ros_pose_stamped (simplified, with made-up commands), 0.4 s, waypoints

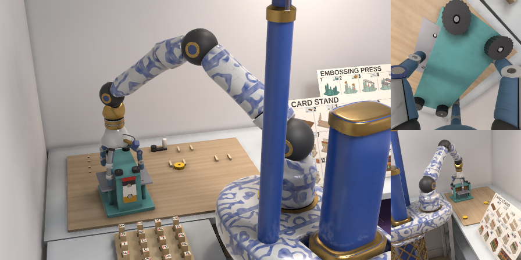R 505 313 122, 0 0 -100, 19 98 0, 126, tips 0 -71 147, 61 35 147, -61 36 147. Base. Camera -883 790 935, 80 -43 -43, -48 -88 -1
pose: {position: {x: 0.5047, y: 0.3134, z: 0.1223}, orientation: {x: -0.096, y: -0.995, z: -0.001, w: 0.001}}
gripper: {position: 0.1257}
thumb: {thumb_x: 0.0000, thumb_y: -0.0709, thumb_z: 0.1466}
index: {index_x: 0.0612, index_y: 0.0353, index_z: 0.1469}
middle: {middle_x: -0.0613, middle_y: 0.0357, middle_z: 0.1470}
base: {forward: 0.0000, left: 0.0000, turn_left: 0.000}

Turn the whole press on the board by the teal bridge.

pose: {position: {x: 0.5048, y: 0.3135, z: 0.1223}, orientation: {x: -0.096, y: -0.995, z: -0.001, w: 0.001}}
gripper: {position: 0.0639}
thumb: {thumb_x: 0.0000, thumb_y: -0.0402, thumb_z: 0.1467}
index: {index_x: 0.0317, index_y: 0.0185, index_z: 0.1479}
middle: {middle_x: -0.0320, middle_y: 0.0189, middle_z: 0.1480}
base: {forward: 0.0000, left: -0.0001, turn_left: 0.000}
